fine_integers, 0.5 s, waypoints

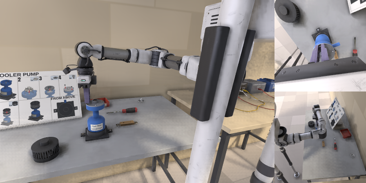R 589 378 184, 0 0 -100, 97 -23 0, 8. Base. Camera -93 407 441, 88 -36 -31, -36 -93 4
58930,37825,18448,-24595,-19530,69,779,0,0,0

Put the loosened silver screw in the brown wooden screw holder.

58925,37828,18445,-25196,-18727,58,1179,15,5,1
